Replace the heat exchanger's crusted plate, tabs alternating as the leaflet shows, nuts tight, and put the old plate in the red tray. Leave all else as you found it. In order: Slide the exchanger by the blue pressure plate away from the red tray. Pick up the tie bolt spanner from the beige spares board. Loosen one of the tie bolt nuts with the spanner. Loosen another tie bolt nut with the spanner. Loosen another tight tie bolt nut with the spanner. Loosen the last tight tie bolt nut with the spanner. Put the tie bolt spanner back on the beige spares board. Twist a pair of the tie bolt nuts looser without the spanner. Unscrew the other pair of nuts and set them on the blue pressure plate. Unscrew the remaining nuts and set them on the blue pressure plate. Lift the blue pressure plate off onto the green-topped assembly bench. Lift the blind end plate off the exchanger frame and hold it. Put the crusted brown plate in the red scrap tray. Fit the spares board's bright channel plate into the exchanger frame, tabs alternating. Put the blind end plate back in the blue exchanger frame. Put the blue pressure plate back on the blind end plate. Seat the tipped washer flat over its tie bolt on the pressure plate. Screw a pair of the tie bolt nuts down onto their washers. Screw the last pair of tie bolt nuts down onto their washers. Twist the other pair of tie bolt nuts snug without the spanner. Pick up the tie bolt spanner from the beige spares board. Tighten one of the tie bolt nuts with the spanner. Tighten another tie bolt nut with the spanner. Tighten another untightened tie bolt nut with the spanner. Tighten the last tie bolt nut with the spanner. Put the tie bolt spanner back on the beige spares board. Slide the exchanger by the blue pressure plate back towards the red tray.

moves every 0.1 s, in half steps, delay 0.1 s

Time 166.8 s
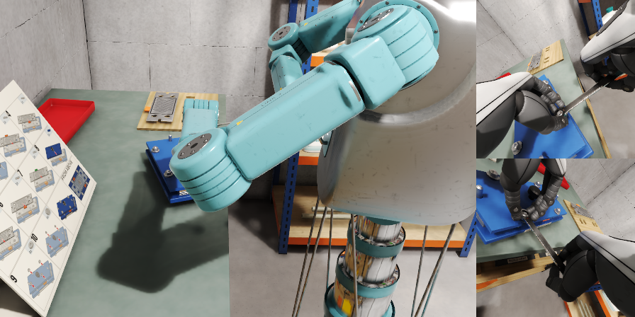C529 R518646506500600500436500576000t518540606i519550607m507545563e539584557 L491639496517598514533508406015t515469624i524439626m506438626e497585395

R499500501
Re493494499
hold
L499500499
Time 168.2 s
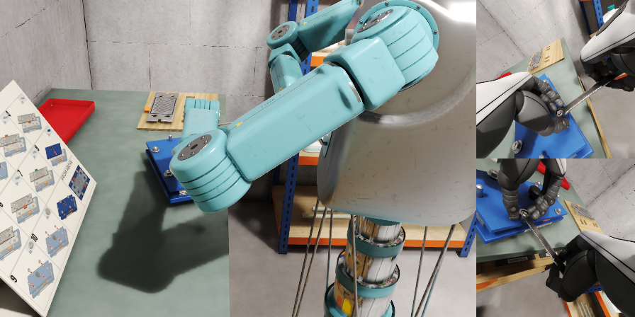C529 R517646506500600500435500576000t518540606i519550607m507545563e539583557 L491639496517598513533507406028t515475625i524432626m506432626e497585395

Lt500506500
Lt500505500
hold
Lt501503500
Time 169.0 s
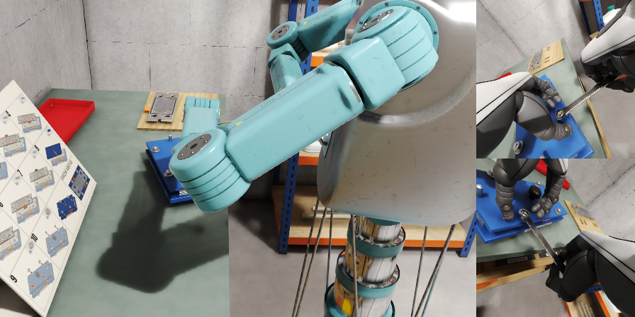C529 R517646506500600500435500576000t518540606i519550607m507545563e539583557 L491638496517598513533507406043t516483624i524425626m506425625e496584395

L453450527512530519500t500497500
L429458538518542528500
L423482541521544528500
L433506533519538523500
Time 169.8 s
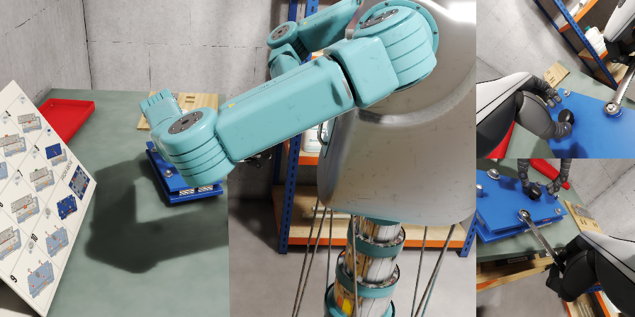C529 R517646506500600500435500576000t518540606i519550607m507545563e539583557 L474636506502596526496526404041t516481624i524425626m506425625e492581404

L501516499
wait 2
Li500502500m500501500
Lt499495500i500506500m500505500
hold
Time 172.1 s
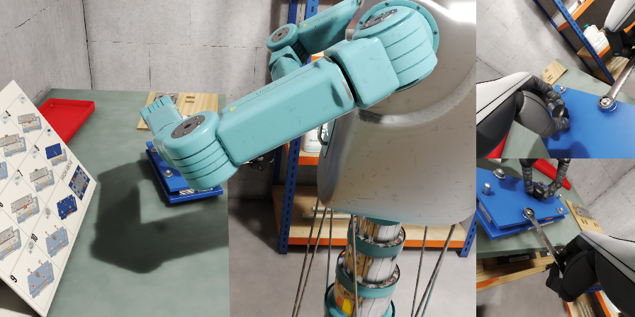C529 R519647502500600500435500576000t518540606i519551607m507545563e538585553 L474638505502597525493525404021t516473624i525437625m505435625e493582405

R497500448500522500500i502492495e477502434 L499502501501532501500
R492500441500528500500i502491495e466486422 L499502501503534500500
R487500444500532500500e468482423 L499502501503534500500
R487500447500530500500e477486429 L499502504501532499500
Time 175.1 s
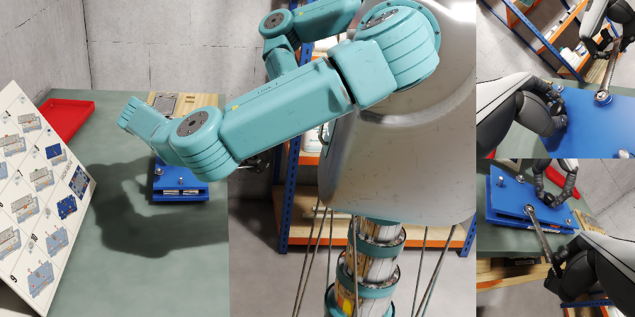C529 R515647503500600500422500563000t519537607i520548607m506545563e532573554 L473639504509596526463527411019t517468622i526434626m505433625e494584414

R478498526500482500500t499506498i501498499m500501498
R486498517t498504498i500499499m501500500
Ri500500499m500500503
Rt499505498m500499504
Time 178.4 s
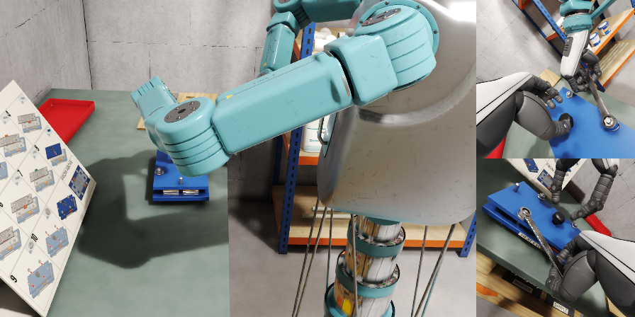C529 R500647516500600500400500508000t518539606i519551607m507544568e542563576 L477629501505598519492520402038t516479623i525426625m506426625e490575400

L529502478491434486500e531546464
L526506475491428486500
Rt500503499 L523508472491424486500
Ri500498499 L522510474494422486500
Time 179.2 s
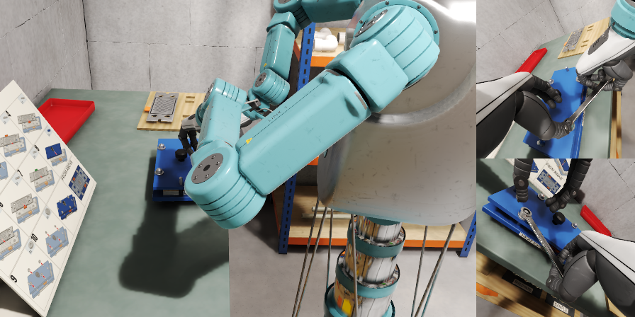C529 R500647516500600500400500508000t518540606i519551607m507544568e542563576 L487633491509598517581503441038t515480624i524426625m506427625e505595396

L504510496
L501504499500494500500
hold
Ri500499499
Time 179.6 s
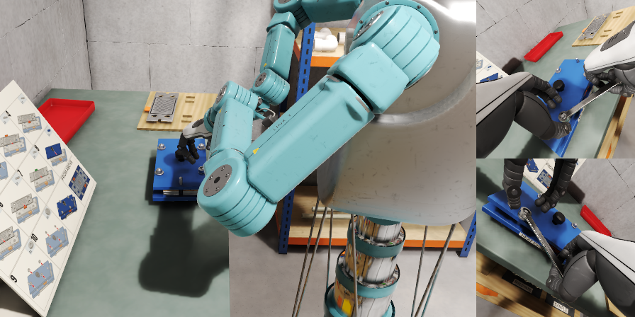C529 R499647516500600500400500508000t518540606i519551607m507544568e542563576 L488635490509598519589501454038t515480624i524426625m506427625e507597397

R501500499500502500500 L500502500t500498500i500503500m500502500
R504498498500506500500e494498495 L500512500500502503500t500496500i500505500m500504500
R507496496500510500500 L500522500503504506500t500496500
L500524500t500499500i500501500m500500501
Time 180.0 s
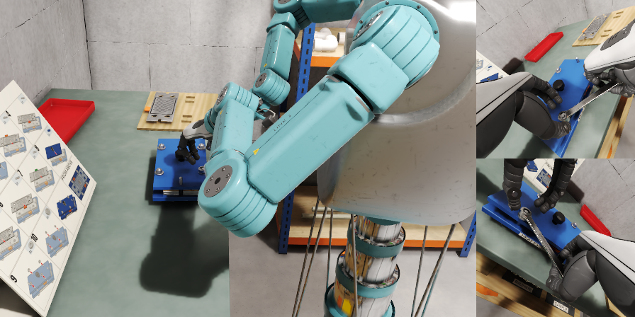C529 R500647516500600500401500510000t518540606i519551607m507544568e542563576 L488636491508598519588502453033t515478624i524430625m506429625e508598396

L500520500t500493499i499503499m500503499
Rt501504498i501496498 L500512500t500499500i500501500m500501500
Rt501507496i501494497m500500498 Lt500496499i499503499m500503499
Ri501493497m500500497 Lt501489497i499506499m500506498
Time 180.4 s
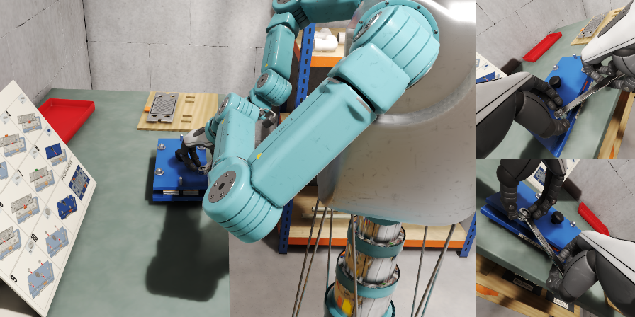C529 R500647516500600500401500513000t518540606i519551607m507544568e541564575 L488640491507598520588503452027t515474624i524432625m506432625e509598395

Rt501507497 L500500500t500499500i500500501m500501500
Rm500500497 Lt500494499i500502500m500502500
Rt501507496m500501498 Lt499503502i501501501m500502502
Rm500501498 Lt499501501i500504500
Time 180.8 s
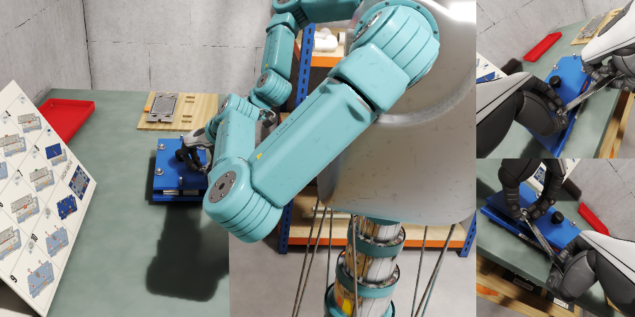C529 R500647516500600500401500513000t518540606i519550607m507544564e541564575 L488640491507598520588503452019t516469623i523434625m506434624e509598395

Lt499500502m500503501
Lt500498500i500500499m500501499
Lt501491498i499503499m500504498
Lt502486495i499506498m500506497
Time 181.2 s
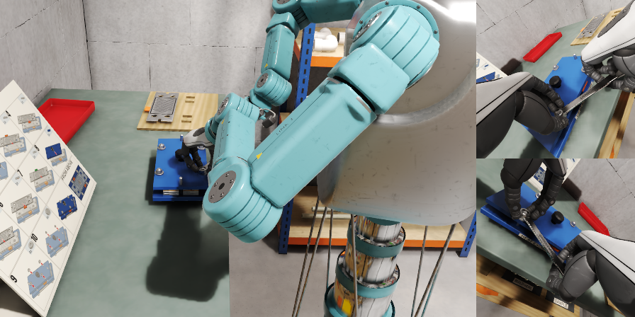C529 R500647516500600500401500513000t518540606i519550607m507545563e541564575 L488639491507598520588503452017t515468624i524437625m506436625e509598395

Lt501489496i499505499
hold
Lt500491498i500506499m499507498
Lt500494499i500505499m499506498
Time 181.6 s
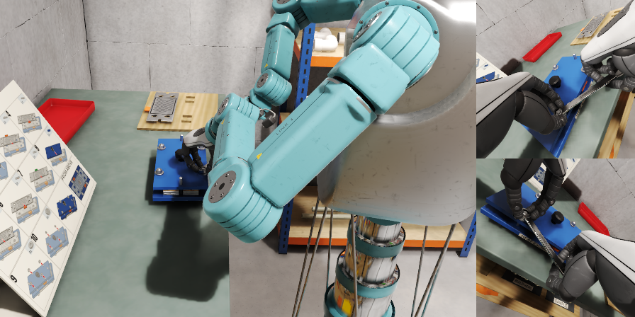C529 R500647516500600500401500513000t518540606i519550607m507545563e541564575 L488640491507598520588503452013t516465623i523438625m507437625e509598395

hold
Li499503499m500505498
Lt500495498i499502499m500504498
Lt500497499i499501500m500503499
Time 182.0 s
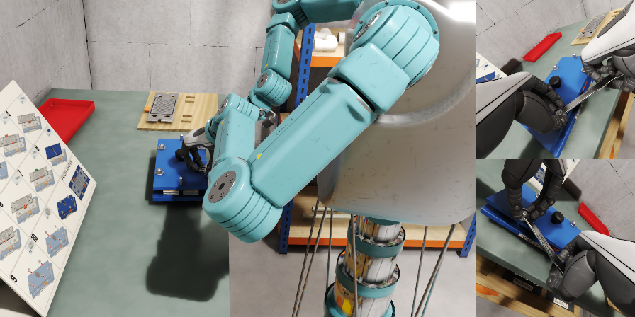C529 R500647516500600500401500513000t518540606i519550607m507545563e541564575 L488640491507598520588503452014t515467624i523438625m506437625e509598395

Lt500498499i500501500
Lt500497499
R500496500 L500498500i500502499
R500494500 L500494500
R500490500 L500490500t500496499
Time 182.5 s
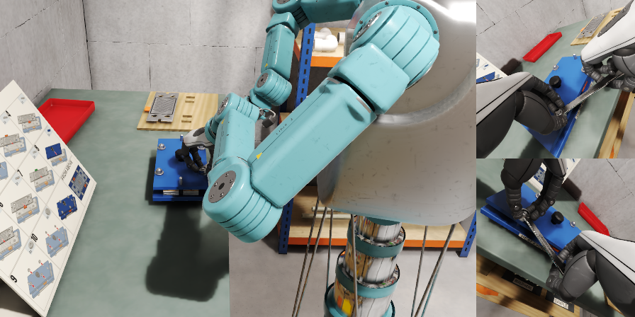C529 R500646516500600500401500512000t518540606i519550607m507545563e541563576 L488639491507598520588503452014t515467623i524438625m506437625e508598396

R501486499 L500484500t500494498i499503499m500505498e492492500
R501478499 L500478500t500493498i499504499e489490500
R501470501 L500472500t501492498m500505498e487490502
R500462503 L500462500m500505498e487488505
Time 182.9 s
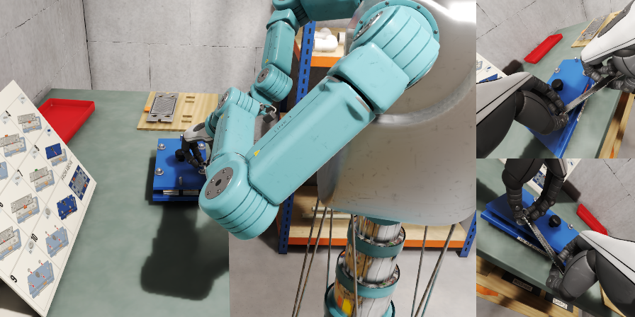C529 R501642516500600500401500513000t518540606i519550607m507545563e541561576 L488635491507598520588503452013t515467623i523439625m506438625e507597396

R500458500 L500458500
R500470500 L500470500
hold
Lt500494498
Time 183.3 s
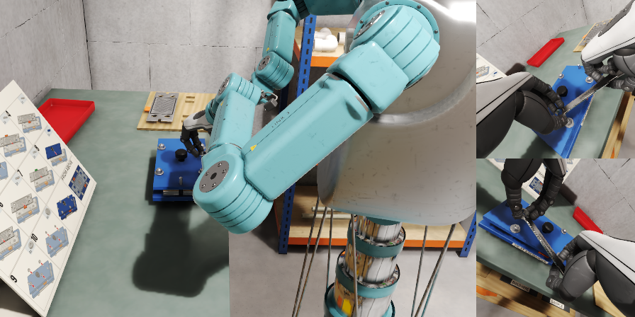C529 R501636516500600500401500513000t518540606i519550607m507545563e542557578 L488629491507598520588503452013t515467624i523439625m506438625e505595396

Lm500504499
Lt500494499i500503500
Lt500494499 B501496502
Lt500496499i500501500m500503499 B503487508
Lt500498499m500502499 B506474516
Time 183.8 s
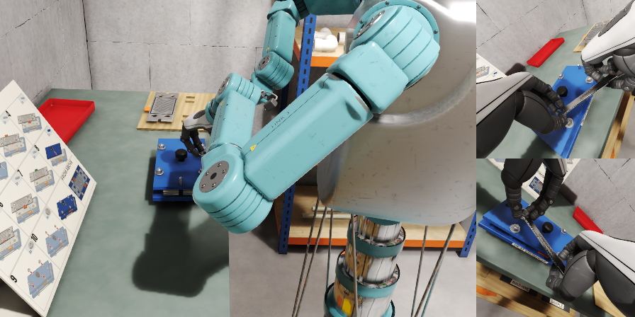C529 R500636516500600500401500512000t518540606i519550607m507545563e541557580 L488629491507598520588503453014t515467624i524439625m506438625e506595398

Lt500499499i500500499 B509461524
Lt500499500 B512450530
Lt500498500m500501500 B513444534
Lt500495499i500501500m500502499 B514441536
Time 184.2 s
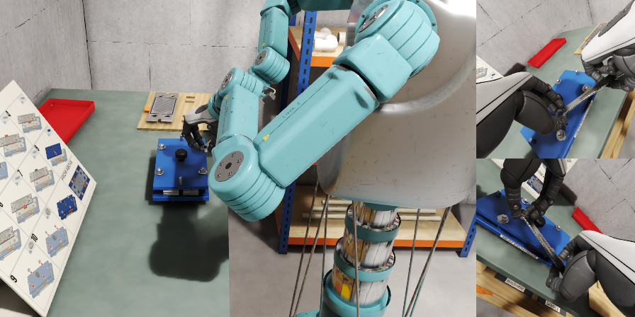C529 R498636528500600500400500504000t518540606i519550607m507545563e533557596 L488629502505598521591503460015t515469624i524439624m506438625e513595411

Lt500494498 B514442535
Li500502500m500503499 B513447533
Lt500496499 B511455528
B509465522
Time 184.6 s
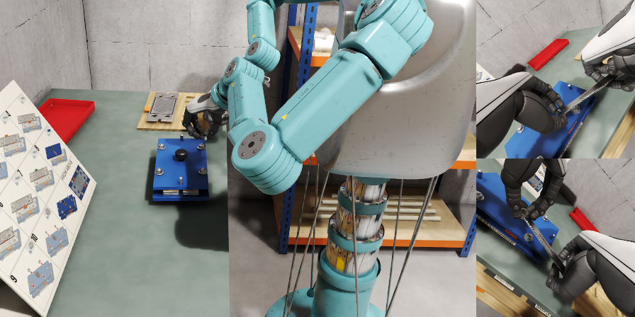C529 R494636544500600500400500494000t518540606i519550607m507545563e522557613 L486629517503598521595503469014t515467623i524439625m507437625e521595428

B506478514
B502491506
Lt500497500
R501498496 Li500501500m500502499
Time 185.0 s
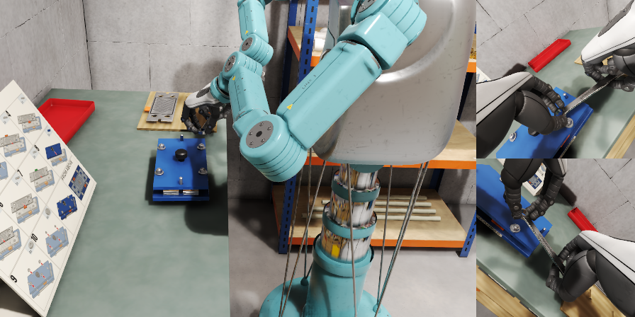C529 R492636549500600500400500490000t518540606i519550607m507545563e518557618 L485629522503598521596503473014t515468624i524439625m507438625e522595433

hold
Lt500498499
L500500500i499500499
Li499500500m500501500
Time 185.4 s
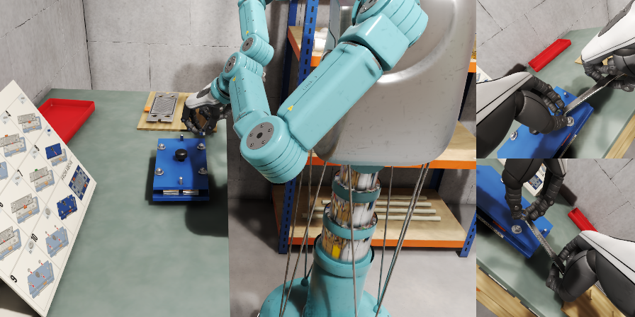C529 R492636548500600500400500491000t518540606i519550607m507545563e519557618 L485629521503598521596503473015t515468624i524439625m507438625e522595432

Lt500499500i500499500
Lt501497499
Li500501500m500502499
hold
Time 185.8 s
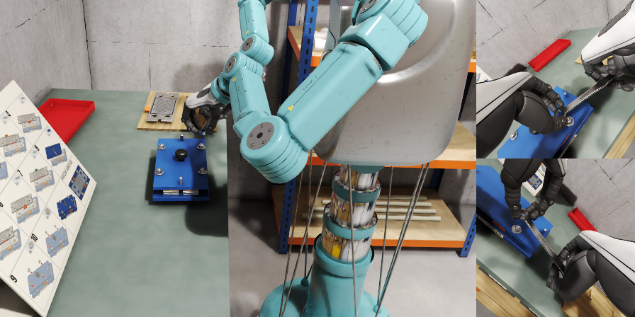C529 R492636548500600500400500491000t518540606i519550607m507545563e519557618 L485629521503598521596503473015t515468624i524438625m507437626e522595432

R498500523500496500500 L501502523500496500500
R491504563500490500500 L500504561500490500500
R483506597500484500500e555470582 L500506593499484501500t500497500
R484508608500482500500 L500506605499482501500t500496499m500503499
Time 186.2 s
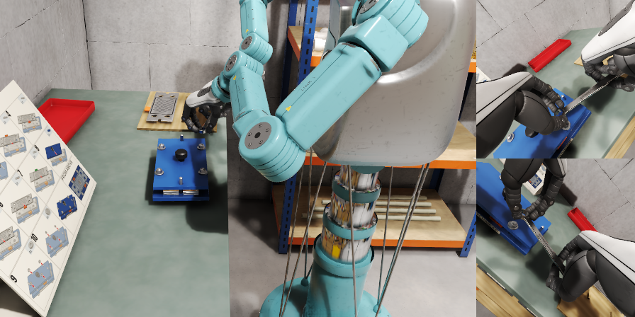C529 R491637556500600500401500486000t518540606i519550607m507545563e525554627 L485630528502598521597503477015t515468624i524439625m507438625e521598445

R482506604500482500500e576482580 L500506602500482500500t500495499i500502499
R483506602500482500500e577488570 L502506600500482500500
R482506604500482500500e575490560 L500506602501482501500t500496499e498492613
R482506604500484500500e569492549 L499506603501482501500i500501500e488470609
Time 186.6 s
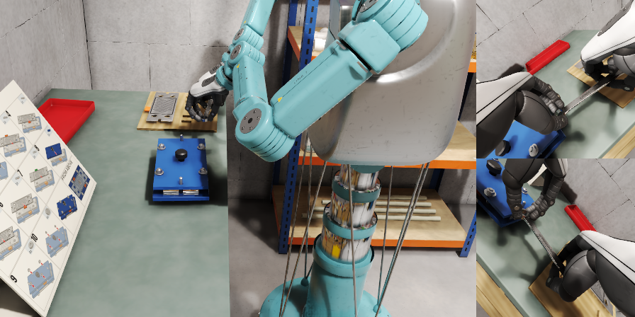C529 R487638578500600500404500473000t518540606i519550607m507545563e540551642 L485631550499598521599503490014t515468624i524439625m507438625e520600469

R483514588500488500500e552500532 L500512588497486500500e483456594
R492534561500492500500 L501524564492492500500e487458575
R498548534 L500532535486498500500e492466555
R499552513 L498534517483500501500t500497500e493470540
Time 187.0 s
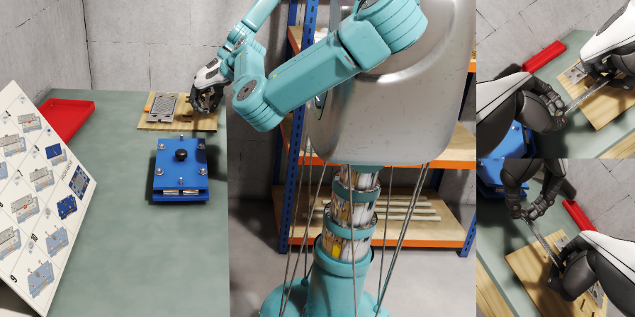C529 R485643594500600500406500465000t518540606i519550607m507545563e547553646 L485635566497599516600503498014t515468624i524439625m507438625e517591485

R497552500500498500500 L497530506486500498500e494474530
R491554495500496500500 L499524504490500493500t500498500m499502499e495482520
R491544495500494500500 L500514503496500493500i499500500e498488511
L500508500t500499499i500499500
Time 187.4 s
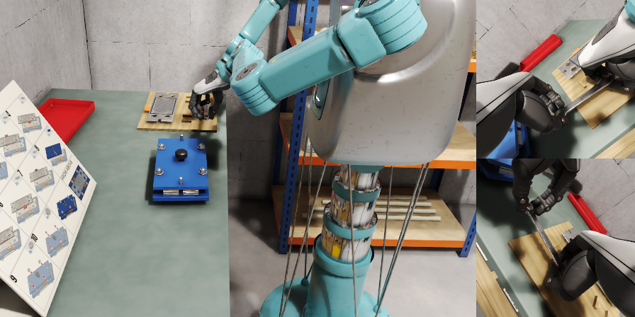C529 R484654594500600500407500464000t518540606i519550607m507545563e544559643 L485641567500600507600500498014t515468625i524439625m506438625e516587490

R499504499 Lm500501500
hold
Lt500498500
Rt501507496 Lt500494499i500502500m500503499
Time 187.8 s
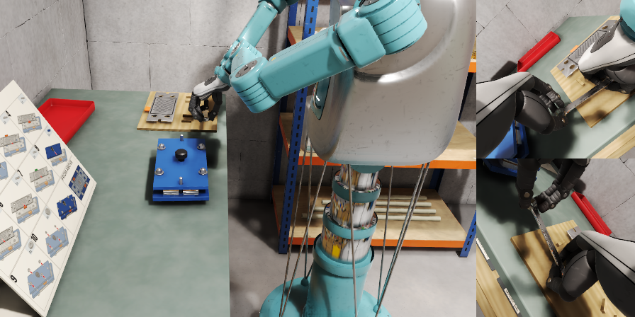C529 R483656594500600500407500462000t518540606i519550607m507545563e544560643 L485641567500600507600500498015t515468624i524438625m506438625e516587490

Rt500502498i500500498m500500502
Rt500493500i499510500m500497505
Rt500488500i498517501m500499509 Lt499497500
Rt500487502i498516501 Lt499498500
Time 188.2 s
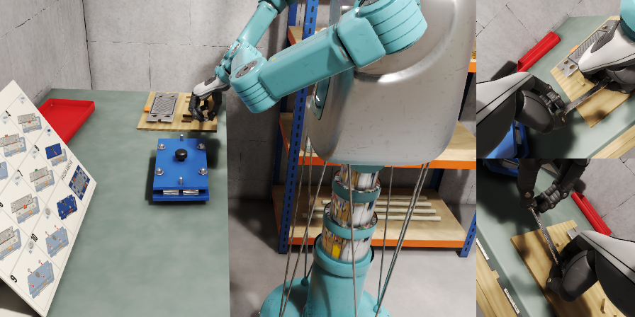C529 R483656594500600500407500462000t518538606i519555607m507543566e544560643 L485641567500600507600500498013t516467624i524439625m506438625e516587490

Rt499490502i498512500m499501506 Lt499499500
R499498501t499495500i499507499 Lt499499499i499500500m500502499
Ri500502500m500500502 Lt499499499i500499500
R500500500i500499500 Lt499499499
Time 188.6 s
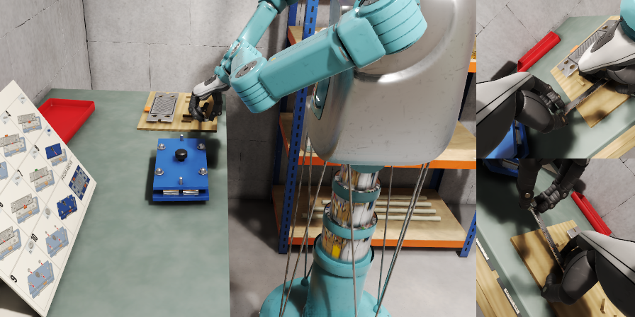C529 R483655594500600500407500462016t517526607i517570607m506544573e544559643 L485641567500600507600500498014t515468625i523440625m506438625e516587490

Lm500501500
Ri500498500
Lt499499500
hold
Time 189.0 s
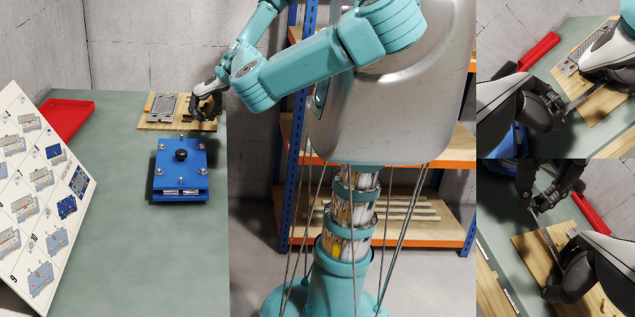C529 R483655594500600500407500462015t517526606i517569608m506544574e544559643 L485641567500600507600500498015t515468624i524439625m506438625e516587490

R500498500 L500506500t500499500
L500512500
R500494500 L501522501
R500486500 L500530500
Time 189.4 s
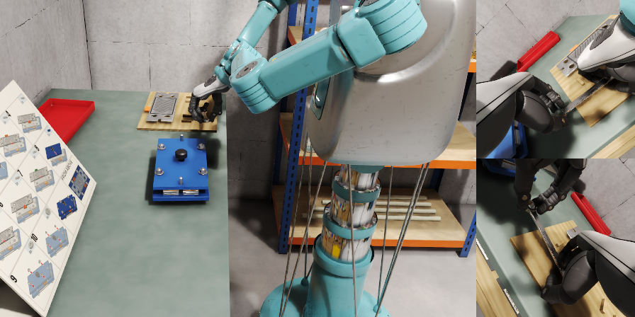C529 R483655594500600500407500462015t517525606i517568608m506544574e544559643 L485643567501600507600500498015t515469624i524439625m506438625e517588490

R500474500 L500534497508500500500
R499464501 L500534494516500501500
R500452500 L501532493518500501500
R500444500 L501524496518500501500m500501500
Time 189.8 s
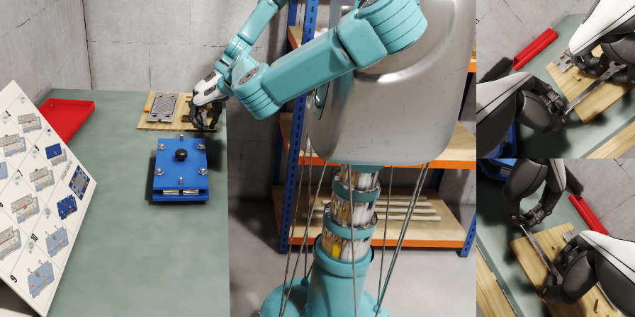C529 R483649594500600500407500463015t517525606i517568608m506544574e545554644 L485650567500599514600500498015t515469624i524439625m506438626e519592487

R501440501 L500514497
R500444500e516470512 L499508499506500500500
R500464500e516490509
Re507498504
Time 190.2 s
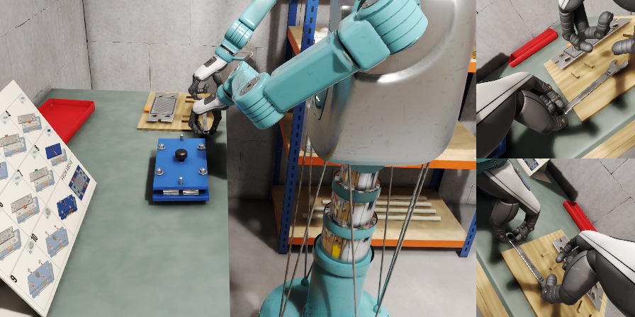C529 R483637594500600500407500463015t517525606i517568608m506544574e548549647 L485653567500598521600500498015t515469624i524438625m506438626e519594484

hold
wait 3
Lt500499500
Lt500501500m500501500
Li500499500m500499500
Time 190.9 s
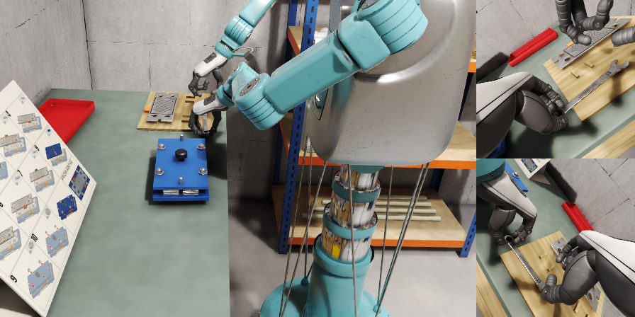C529 R483637594500600500407500462015t517525606i517568608m506544574e548548647 L485653567500598521600500498016t515469625i524438625m506438626e519594484

Lt500502500i500498500m500498500
Lt500502500i500497500m500497500
Lt500503500i500496500m500496500
Lt500506500i500493500m500493500
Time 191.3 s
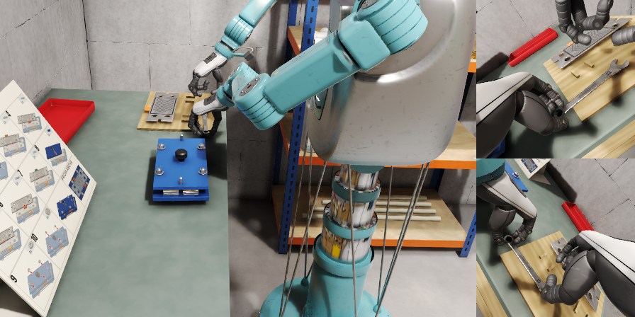C529 R483637594500600500407500462015t517525606i517568608m506544574e548548647 L485653567500598521600500498021t515472625i524435625m506435626e519594484

hold
hold
hold
hold
hold
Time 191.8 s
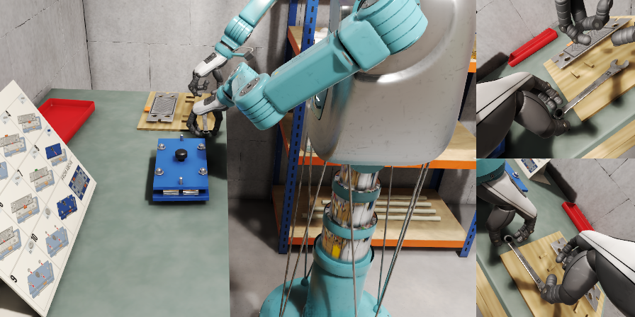C529 R483637594500600500407500462015t517525606i517568608m506544574e548548647 L485653567500598521600500498032t515476625i524430625m506430626e519594484

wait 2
L500492500
L500478500
L500460494e481486491
L500442486
L500432467
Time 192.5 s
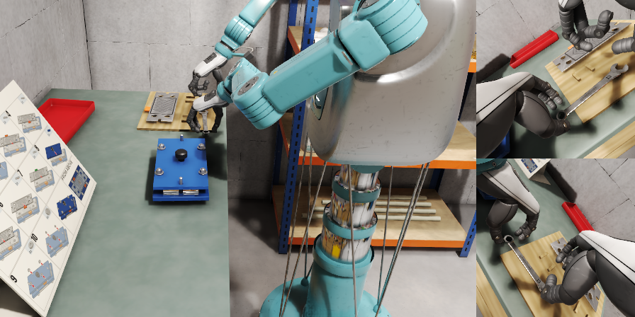C529 R483637594500600500407500462015t517525606i517568608m506544574e548548647 L485647566500598521600500498032t515476625i524430625m506430626e516592482

L503428448
L503444448
L500472470
L500494492
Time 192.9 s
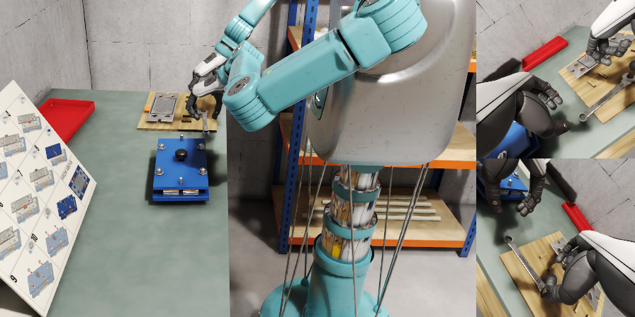C529 R483637594500600500407500462015t517525606i517568608m506544574e548548647 L485634557500598521600500498032t515476625i524430625m506430626e512590472

hold
hold
hold
Lt500504501i499495502m500504497
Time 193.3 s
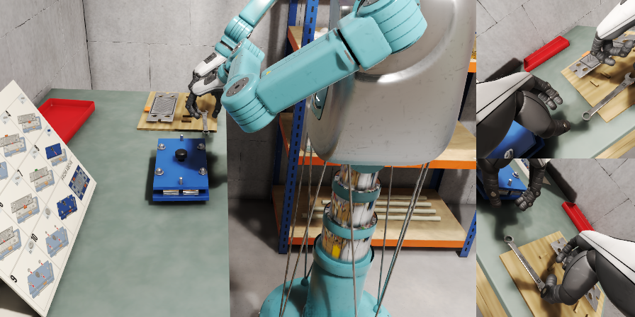C529 R483637594500600500407500462015t517525606i517568608m506544574e548548647 L485634557500598521600500498032t515476625i524430625m506430626e512590472

Lt500515502i497483503m499517486
Lt500527501i495474501m499524469
Lt501530498i494472497m500522456
Lt500523496i494481495
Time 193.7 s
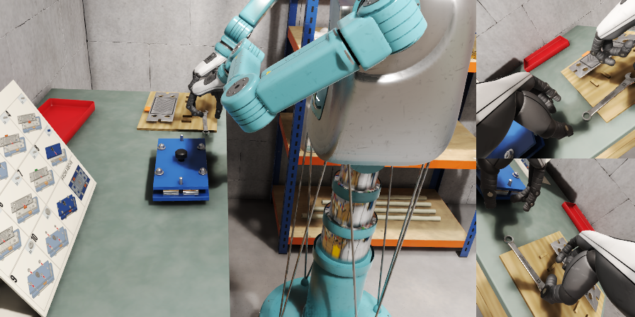C529 R483637594500600500407500462015t517525606i517568608m506544574e548548647 L485634557500598521600500498051t515495627i521409628m505450604e512590472

Lt500512497
Lm501501494
Lm500499496
hold
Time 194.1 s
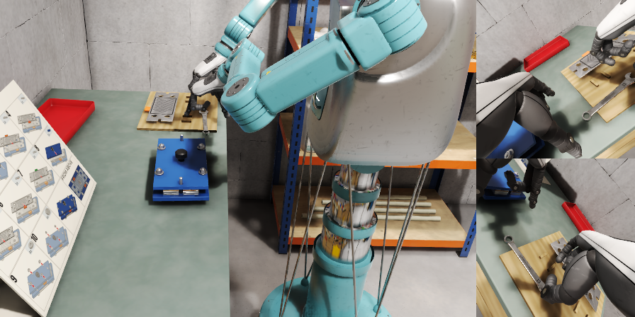C529 R483637594500600500407500462015t517525606i517568608m506544574e548548647 L485634557500598521600500498069t515512623i516399625m506457577e512590472

R500498497t500502500i500497500 L500498497500502500500t500498501i499502500
R499490483500506500500t500501500i500499500 L500490486497512500500t500492501i499507500m500500499
R500480465500512500500t501503499i501497499m500500499 L499480469497522500500t500489501i499510500e479482455
R501478452500516500500t501503500i500498500m499500500 L500478456497530500500t500487501i500507499e475476439
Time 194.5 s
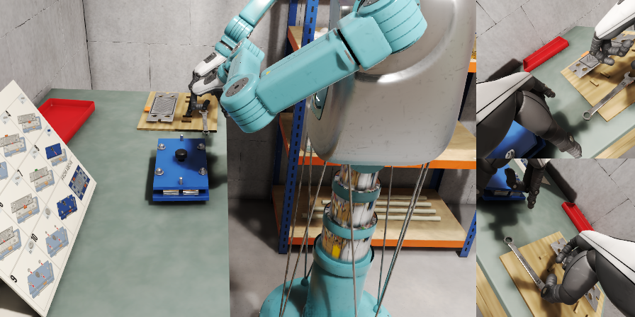C529 R483636592500600500406500465013t517527606i517567608m506544574e547549646 L485633555501598520600500493063t515509624i515405626m506456575e510589468

R501480443500518500500t500501499i500497499 L500482448494532500500t500490501i500508492
R501486441500520500500t500500501i500499501m500500501 L501486446494536500500i500510485
R501490438500520500500t500501500i500499500 L500488442494538500500t500498498i501511483
R501492432500520500500t500503499i500496499m500500498e449514463 L501492438496538502500t500496493i501509488
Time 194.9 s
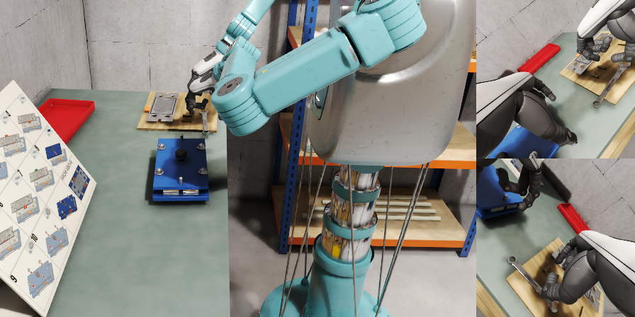C529 R483632580500600500403500478011t517528606i518565608m506543574e540552642 L486629544505599516595500469044t515497625i515419616m506456574e507584453

R502492428500522500500t500501500i500499500m500500501e443514455 L501494435494538503500t500491487i502510495
R502494428501522501500i500501500m500500501 L502496433494540503500t501489483i502510499
R502496428501522501500m500500501 L501496432494542503500t501489487i501510500
R502500425500522500500 L501500432496542502500t501490492i500505500
